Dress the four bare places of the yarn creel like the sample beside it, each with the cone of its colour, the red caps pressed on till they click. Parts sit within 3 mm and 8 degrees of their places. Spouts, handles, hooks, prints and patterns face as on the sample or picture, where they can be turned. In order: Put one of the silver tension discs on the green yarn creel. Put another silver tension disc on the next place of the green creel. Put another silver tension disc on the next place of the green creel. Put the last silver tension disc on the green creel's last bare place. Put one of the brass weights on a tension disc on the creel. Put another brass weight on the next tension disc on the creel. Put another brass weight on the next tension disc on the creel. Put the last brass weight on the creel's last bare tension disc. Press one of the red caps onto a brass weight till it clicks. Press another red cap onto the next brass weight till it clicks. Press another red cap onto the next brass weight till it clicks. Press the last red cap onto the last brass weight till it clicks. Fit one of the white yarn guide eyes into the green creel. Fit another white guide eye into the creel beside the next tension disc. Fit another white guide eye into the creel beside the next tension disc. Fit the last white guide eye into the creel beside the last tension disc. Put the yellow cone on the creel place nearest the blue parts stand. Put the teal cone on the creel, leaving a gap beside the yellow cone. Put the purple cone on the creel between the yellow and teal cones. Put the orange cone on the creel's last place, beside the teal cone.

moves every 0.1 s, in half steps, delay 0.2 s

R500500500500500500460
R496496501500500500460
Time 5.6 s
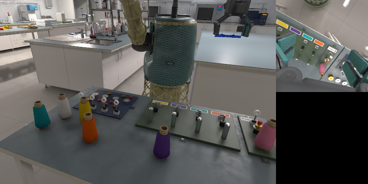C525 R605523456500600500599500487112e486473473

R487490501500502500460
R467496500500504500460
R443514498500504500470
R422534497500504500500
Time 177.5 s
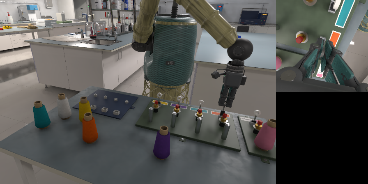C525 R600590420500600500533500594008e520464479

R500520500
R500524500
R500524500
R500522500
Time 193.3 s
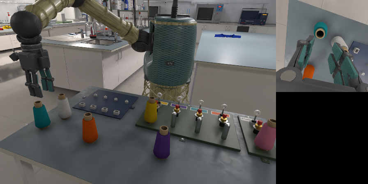C525 R409571398501600500533500594044e411483515

R496512499
hold
hold
hold
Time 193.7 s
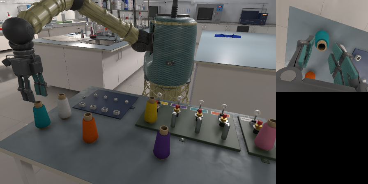C525 R403576397500600500533500594044e409487514

R502500500
hold
hold
R504498501
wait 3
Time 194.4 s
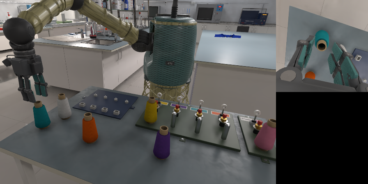C525 R404576397500600500533500594044e409487514

R502506499
R502516499
R502524499
R502528500
R502524500
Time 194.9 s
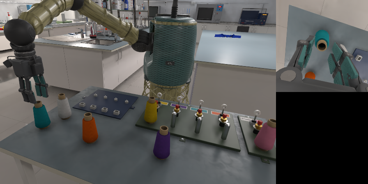C525 R404577397500600500533500594044e409487513

R502516500
R502508500
R502504500
hold
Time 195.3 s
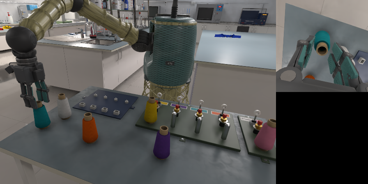C525 R404583397500600500533500594044e409489512

R500498500500500500474
R500498500
hold
hold
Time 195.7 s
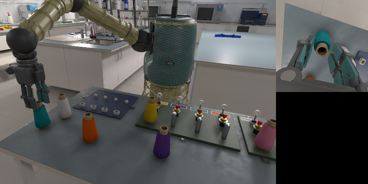C525 R404583397500600500533500594041e409490512

hold
R502500500500500500492
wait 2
R504486501
R512470501
R537448499
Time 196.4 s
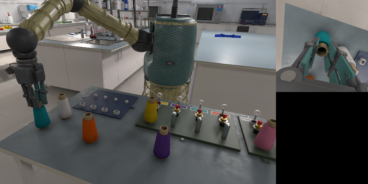C525 R404583397500600500533500594024e409490512

R563436498
R585440497
R600450497
R606462496
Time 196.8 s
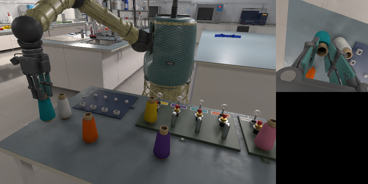C525 R413572397500600500533500594024e411484514

R609466495
R611472495
R612476498
R612480498
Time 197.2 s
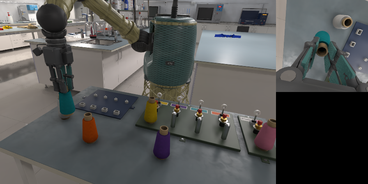C525 R436565396500600500533500594024e419476512

R613480496
R613480496
R611480495
R610480497
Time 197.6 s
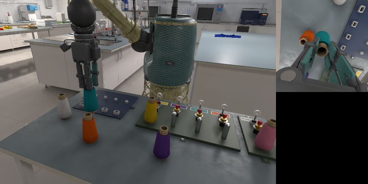C525 R460560396500600500533500594024e429469508

R612480498
R613480496
R613482496
R610482497
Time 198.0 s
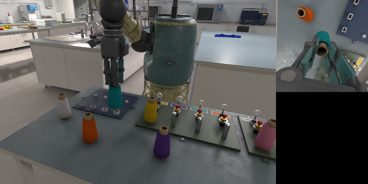C525 R484556395500600500533500594024e441464503

R610482497
R611480495
R613482496
R613484496
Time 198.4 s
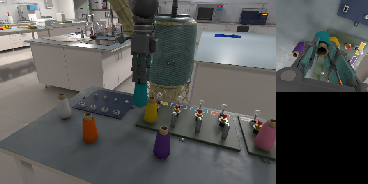C525 R508553394500600500533500594024e454459498

R612486498
R610490497
R613496496
R613506496
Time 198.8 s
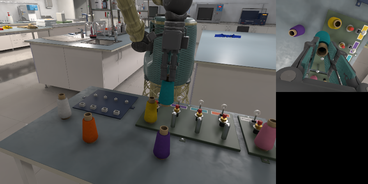C525 R533550394500600500533500594024e470457492

R608514497
R594532497
R575546499
R546546499
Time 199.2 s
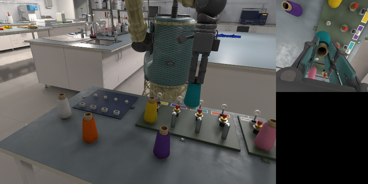C525 R556552393499600500533500594024e486458486

R518536501
R502518500
hold
hold
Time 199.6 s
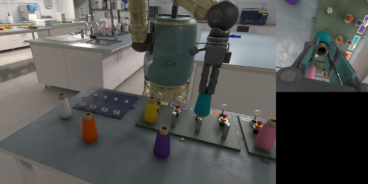C525 R565561393500600500533500594024e494461481

hold
hold
hold
R498498500
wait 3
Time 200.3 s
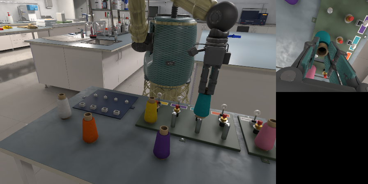C525 R564561393500600500533500594024e494462481

R500504500
R500510500
R500514500
R502516500
R502520500
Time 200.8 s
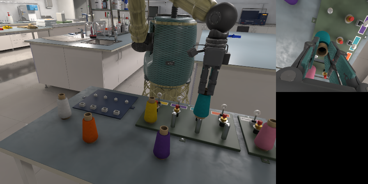C525 R564562393500600500533500594024e493462481

R500526500
R500536500
R500546500
R500548500
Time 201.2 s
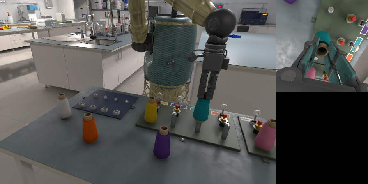C525 R564566393500600500533500594024e494463479

R500546500
R500538500
R500528500
R500518500
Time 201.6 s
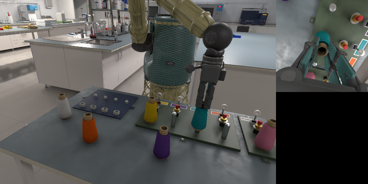C525 R564577392500600500533500594024e494467476

R500510500
hold
hold
R500506500500500500520
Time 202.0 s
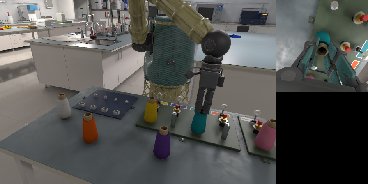C525 R564581392500600500533500594024e495469475

hold
hold
hold
hold
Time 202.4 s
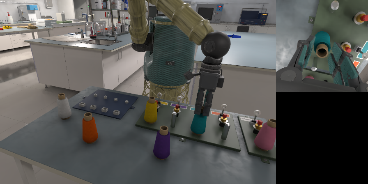C525 R564582392500600500533500594044e495469475

hold
hold
R500488502
R500472502
R497450497
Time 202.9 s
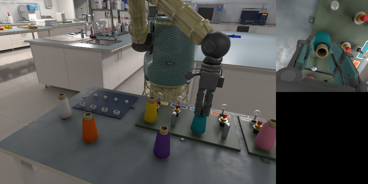C525 R564582392500600500533500594044e495469475

R490434491
R471438478
R451454465
R434478452
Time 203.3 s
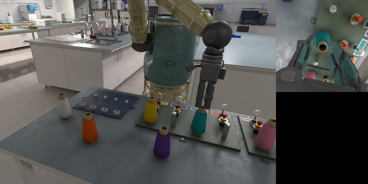C525 R563572392500600500533500594044e493466477

R424498443
R420510440
R420514440
R420518442500500502500
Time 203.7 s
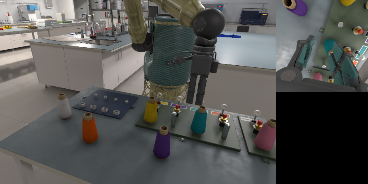C525 R550566382500600500533500594044e486468476

R422518443
R430524449
R443530458
R465530475
